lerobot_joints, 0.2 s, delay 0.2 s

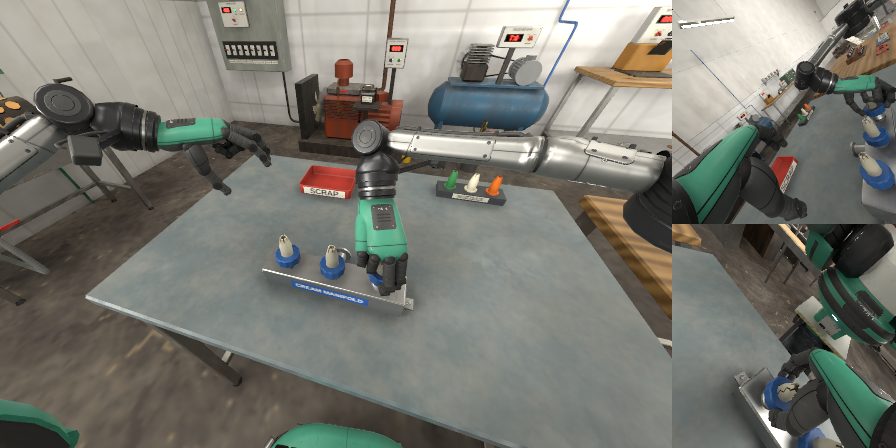R joints 105 19 -99 87 128 -105 -124, 390 -37 91, 0 1 -100, -98 -22 0, 43, tips 14 18 124, 24 75 125, 6 76 126, -10 43 56, -22 42 51. L joints 39 74 -16 109 118 -57 -38, 497 235 212, 24 -39 -89, -47 76 -45, 81, tips 15 3 124, 24 -92 126, 6 -96 125, -10 -40 66, -21 -39 60. Torso joints 234. Base. Head 7 35. Camera 146 11 430, 72 11 -68, 13 -99 -2
{"right_j1.pos": 104.6, "right_j2.pos": 19.1, "right_j3.pos": -99.5, "right_j4.pos": 86.6, "right_j5.pos": 127.6, "right_j6.pos": -104.7, "right_j7.pos": -123.8, "right_grip.pos": 44, "right_thumb_x.pos": 14.1, "right_thumb_y.pos": 17.9, "right_thumb_z.pos": 124.3, "right_index_x.pos": 23.5, "right_index_y.pos": 75.2, "right_index_z.pos": 125.3, "right_middle_x.pos": 5.5, "right_middle_y.pos": 75.7, "right_middle_z.pos": 125.7, "right_ring_x.pos": -9.9, "right_ring_y.pos": 42.6, "right_ring_z.pos": 56.1, "right_little_x.pos": -22.1, "right_little_y.pos": 41.9, "right_little_z.pos": 51.1, "left_j1.pos": 39.4, "left_j2.pos": 73.7, "left_j3.pos": -15.9, "left_j4.pos": 109.3, "left_j5.pos": 118.4, "left_j6.pos": -56.5, "left_j7.pos": -38.3, "left_grip.pos": 85, "left_thumb_x.pos": 15.1, "left_thumb_y.pos": 2.5, "left_thumb_z.pos": 124.3, "left_index_x.pos": 23.8, "left_index_y.pos": -92.0, "left_index_z.pos": 125.6, "left_middle_x.pos": 5.9, "left_middle_y.pos": -95.9, "left_middle_z.pos": 125.3, "left_ring_x.pos": -9.7, "left_ring_y.pos": -40.3, "left_ring_z.pos": 66.1, "left_little_x.pos": -21.1, "left_little_y.pos": -39.0, "left_little_z.pos": 59.9, "t1.pos": 234.3, "forward.pos": 0.0, "left.pos": 0.0, "turn_left.pos": 0.0, "pan.pos": 7.5, "tilt.pos": 35.5}

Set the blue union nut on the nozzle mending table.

{"right_j1.pos": 109.6, "right_j2.pos": 21.4, "right_j3.pos": -97.6, "right_j4.pos": 86.5, "right_j5.pos": 134.3, "right_j6.pos": -104.9, "right_j7.pos": -115.9, "right_grip.pos": 29, "right_thumb_x.pos": 15.1, "right_thumb_y.pos": 40.6, "right_thumb_z.pos": 119.4, "right_index_x.pos": 22.5, "right_index_y.pos": 65.2, "right_index_z.pos": 123.4, "right_middle_x.pos": 5.5, "right_middle_y.pos": 64.1, "right_middle_z.pos": 122.4, "right_ring_x.pos": -10.0, "right_ring_y.pos": 42.7, "right_ring_z.pos": 56.0, "right_little_x.pos": -21.8, "right_little_y.pos": 42.0, "right_little_z.pos": 51.2, "left_j1.pos": 39.6, "left_j2.pos": 73.9, "left_j3.pos": -15.9, "left_j4.pos": 109.5, "left_j5.pos": 118.3, "left_j6.pos": -56.5, "left_j7.pos": -37.7, "left_grip.pos": 55, "left_thumb_x.pos": 15.2, "left_thumb_y.pos": -10.3, "left_thumb_z.pos": 124.3, "left_index_x.pos": 23.8, "left_index_y.pos": -80.4, "left_index_z.pos": 125.1, "left_middle_x.pos": 5.9, "left_middle_y.pos": -78.2, "left_middle_z.pos": 125.3, "left_ring_x.pos": -9.9, "left_ring_y.pos": -40.3, "left_ring_z.pos": 66.7, "left_little_x.pos": -20.5, "left_little_y.pos": -38.6, "left_little_z.pos": 60.4, "t1.pos": 233.6, "forward.pos": -0.1, "left.pos": 0.0, "turn_left.pos": 0.0, "pan.pos": 7.4, "tilt.pos": 35.5}
